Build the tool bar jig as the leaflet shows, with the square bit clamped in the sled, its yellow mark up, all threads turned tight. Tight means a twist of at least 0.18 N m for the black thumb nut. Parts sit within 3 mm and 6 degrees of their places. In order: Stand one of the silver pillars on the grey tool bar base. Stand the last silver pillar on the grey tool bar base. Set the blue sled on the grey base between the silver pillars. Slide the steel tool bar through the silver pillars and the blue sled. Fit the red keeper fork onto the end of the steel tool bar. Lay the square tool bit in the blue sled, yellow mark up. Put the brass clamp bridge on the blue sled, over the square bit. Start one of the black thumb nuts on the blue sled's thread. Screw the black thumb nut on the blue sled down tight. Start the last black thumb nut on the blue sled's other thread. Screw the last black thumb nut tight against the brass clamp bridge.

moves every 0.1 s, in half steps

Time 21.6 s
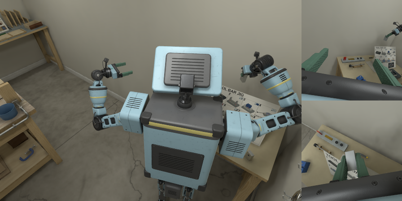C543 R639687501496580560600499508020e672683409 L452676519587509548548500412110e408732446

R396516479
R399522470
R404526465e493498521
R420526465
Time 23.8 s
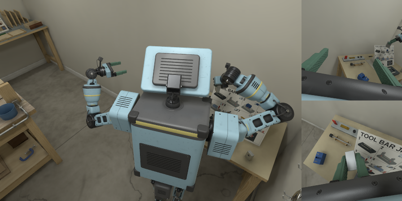C543 R597696487497580560600500505020e655684413 L441675522589509544545500410110e395732451

B493528490
B493531489
B493533488
B492534488
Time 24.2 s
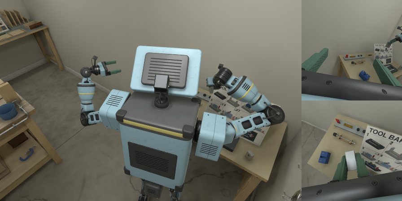C543 R586696485499580560600500501020e641684409 L431675526591509541542500409110e382732456

B491535488
B491536487
B491537487
B491538487
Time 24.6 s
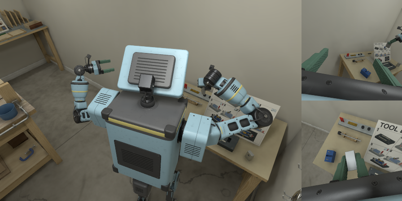C543 R573696484502580560600500497020e625684405 L420675530592509538538500407110e368732462

B491538486
B491539486
B491539486
B491539486
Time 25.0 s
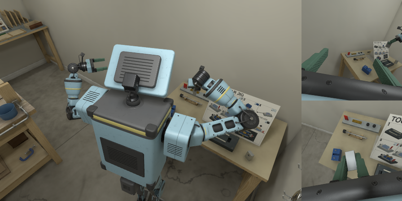C543 R558696483504580560600500493020e607684402 L407675535594509534534500406110e353732470

B491539486
B491538487
B491537487
B491536487
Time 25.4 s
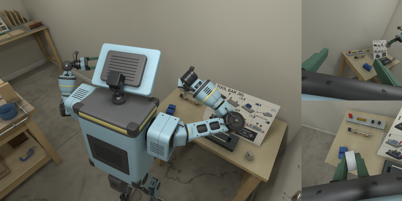C543 R544696482507580560599500489020e590684399 L396676541595509530530500405110e339732478

B491535487
B492534488
B492533489
B493531489
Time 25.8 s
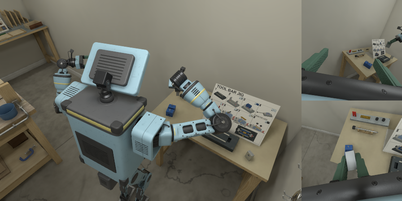C543 R531696482509580560599500485020e574684398 L385676547596509526526500404110e326732486

B493529490
B493526491
B494524491
B495522492
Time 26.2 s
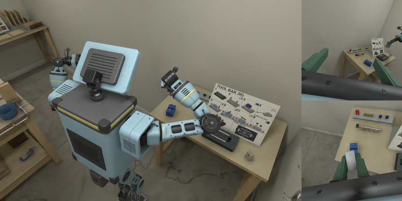C543 R522696482511580559598500482020e562684397 L377676551597509523523500403110e317732492

B495520493
B496517494
B497514495
B497512496
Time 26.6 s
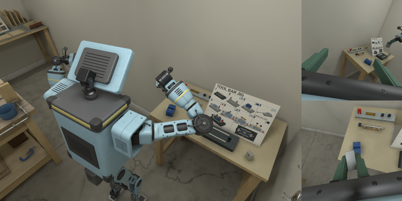C543 R515696483512580559598499480020e553684397 L372676555597508522522500402110e310732497

B497509497
B498506498
hold
hold
